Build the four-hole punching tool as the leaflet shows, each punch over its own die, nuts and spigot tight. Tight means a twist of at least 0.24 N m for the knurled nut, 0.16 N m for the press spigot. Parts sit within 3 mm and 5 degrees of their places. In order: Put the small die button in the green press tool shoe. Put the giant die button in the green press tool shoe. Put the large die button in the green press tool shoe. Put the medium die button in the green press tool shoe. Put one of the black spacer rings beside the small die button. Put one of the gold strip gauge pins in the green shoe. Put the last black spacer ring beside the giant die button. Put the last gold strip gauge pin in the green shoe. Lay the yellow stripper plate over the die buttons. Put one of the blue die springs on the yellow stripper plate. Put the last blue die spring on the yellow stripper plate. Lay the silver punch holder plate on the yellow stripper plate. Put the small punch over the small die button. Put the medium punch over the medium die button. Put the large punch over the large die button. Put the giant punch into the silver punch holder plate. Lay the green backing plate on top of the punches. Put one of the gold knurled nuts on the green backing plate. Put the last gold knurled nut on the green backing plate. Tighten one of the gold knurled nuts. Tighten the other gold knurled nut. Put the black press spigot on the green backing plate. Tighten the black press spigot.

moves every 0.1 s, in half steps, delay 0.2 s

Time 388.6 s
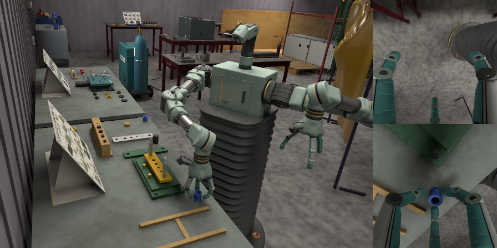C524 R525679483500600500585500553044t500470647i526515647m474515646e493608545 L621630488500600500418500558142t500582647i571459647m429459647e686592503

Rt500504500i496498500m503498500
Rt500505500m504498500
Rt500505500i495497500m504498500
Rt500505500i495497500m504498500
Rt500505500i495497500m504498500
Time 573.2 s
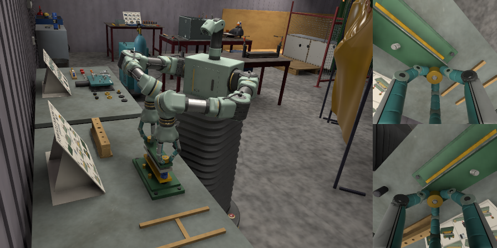C524 R472650539500600500420500440026t500480647i518510646m482512646e438579600 L491650498500600500599500488025t500520646i518489646m481490647e559596518

R498496503500638500500 L502496504500640500500t500484492i480513488m523510487
R498496503500638500500m521485487 L502496504500640500500t500483491i478514486m525512485
R498496503499638502500 L501496506500640500500t500482491i477515486m526512485
R499496504499638502500 L501494506500640500500m526512484
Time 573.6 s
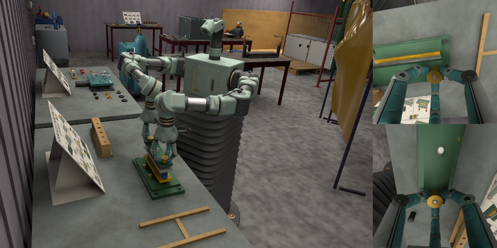C524 R472650539500600501402500520025t500480647i518510646m482512646e438582600 L491651498500600500556500417025t500520646i518489646m481490647e559593518

R499496504499638502500 L501494506500640500500
R499496504500638500500 L501494506500640500500
R499496504500638500500i477488486m521484486e498532496 L502494504500640500500
R499496504500640500500 L502494504500640500500
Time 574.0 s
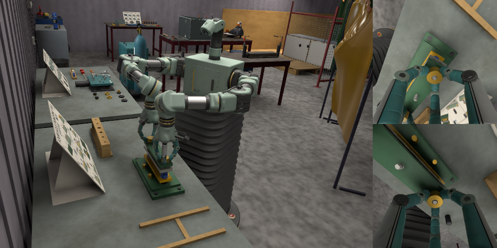C524 R472651539500600500450500587025t500480647i518510646m482512646e437585601 L490651498500600500474500403025t500520646i517489646m482490647e559589518

R501496506500640500500 L504494505500640500500
R501496506500638500500 L504494505500640500500
R502496504500638500500 L504494505500640500500
R502496504500638500500 L502494504500640500500
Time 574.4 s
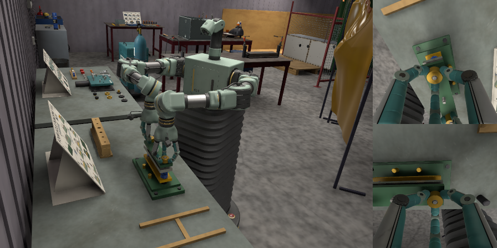C524 R472651539500600500533500594025t500480647i518510646m482511646e436590601 L490651498500600500410500457025t500520646i518489646m482490646e559586519

R502494504500638500500 L502494504500640500500
R502494504500638500500 L502494504500640500500
R500494503500638500500 L503494502500640500500
R500494503500638500500 L503494502500640500500
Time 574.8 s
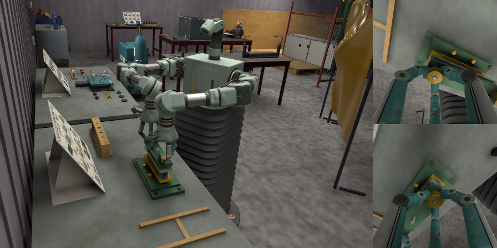C524 R472651539500600499593500538025t500480647i518510646m482511646e436594600 L490651498500600500408500540025t500520646i518489646m482490646e558584519

R500494503500638500500e506538495 L503494502500640500500
R500496503500638500500i477487486m520483486 L502494501500640500500i477515486m526511485
R500496503500638500500 L502494501500640500500
R500496503500630500500 L503494500500632500500
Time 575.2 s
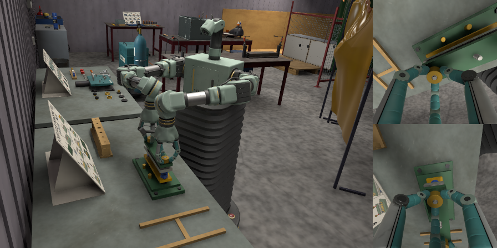C524 R472651539500600500589500455025t500481647i518510646m482512646e436600600 L491651499500600500471500596025t500520646i518489646m482490646e558582520

R500496503500590500500 L500494500499592502500
R500496503500546500500 L500494500499548502500
hold
hold
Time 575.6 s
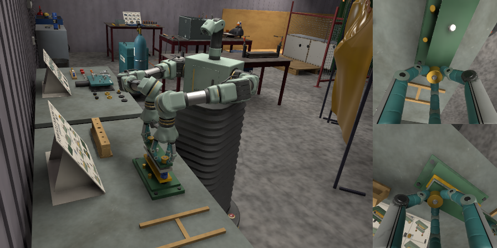C524 R472651540500600500540500408025t500480647i518510646m482511646e437604599 L491651498500600500540500592025t500520646i519490646m483490646e558581520

hold
L500498503500500500500
hold
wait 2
L500498503500500500500
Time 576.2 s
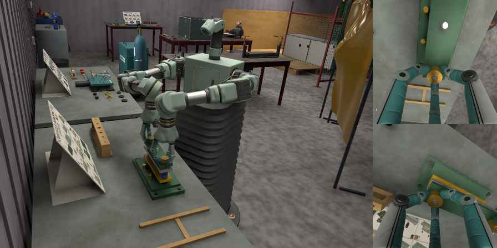C524 R472651540500600500538500407025t500480647i518510646m482511646e437604599 L491651498500600501544500590025t500520646i519490646m483490646e558581520

hold
Lt500481490i476513485m524512485
hold
Rt500519490i478487487m520485487 Lt500482491i477512487m523511487
R499496502498498499500t500510496i489494495m509492495 L500496503498496499500t500491497i488506495m512506495
R499494502498496499500t500499500i500500501m500500501 L500494503498492499500t500501500i500501500m501500500
R500494500500468500500t500499500i501501500m499501500 L500494503498464499500t500502500i501499500m499499500
R502494501500426500500t500498500i502501500m498501500 L500494503500424500500t500503500i502499500m498499500
R502496501499390502500t500497499i502501499m497502499 L500496503500388500500t500503499i502498499m497499499
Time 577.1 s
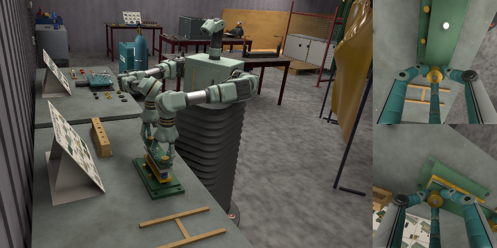C524 R472650539500600500543500410029t500478647i520511647m480512647e437604599 L491650498500600500537500593029t500522647i521490647m481489647e558581520

R500498503500370500500t500494499i505502499m495503500 L502498504500368500500t500504499i504497499m495498499
R502498504500364500500i504502500m497501500 L502498504500362500500t500504500i503497500
R500496503500362500500t500497500 L502496504500360500500
R500496503500362500500m499500500 L502496504500360500500
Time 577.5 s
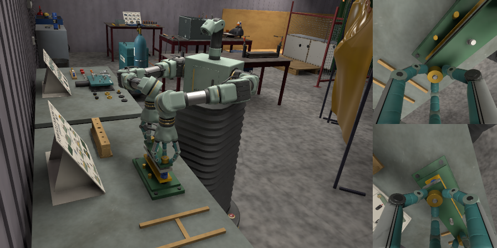C524 R472650539500600500592500461039t500472646i523513646m477514646e436598600 L491650498500600500465500594037t500527646i524487646m477487646e558582520

R501496506500362500500 L501498506500360500500
R501496506500364500500 L500498503498360499500
R499496504500364500500e500480503 L500498503500360500500
R500496503500362500500 L500498503500360500500
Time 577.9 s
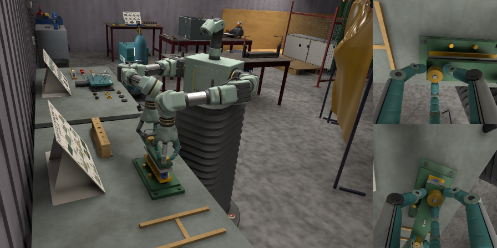C524 R472650539500600500590500544040t500472647i524514647m476514646e436592600 L491650498500600500406500534040t500528646i524486647m476486646e558583519

R500498503500362500500 L502498504500360500500
R502496501500362500500 L499496504498360499500
R502498501500362500500 L500498503498360499500
R500498503500362500500 L500498503500360500500
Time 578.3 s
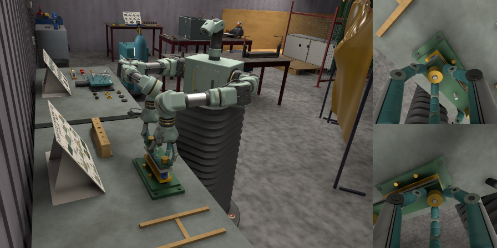C524 R472650539500600500527500596040t500472647i524514647m476514646e436588600 L491650498500600500413500451040t500528646i524486647m476486646e558585519

R500498503500362500500 L502498504500360500500
R500496503500362500500 L500496503500360500500e493522500
R502496501501362498500e506492495 L500496503500360500500
R500496503500362500500 L500496503500360500500
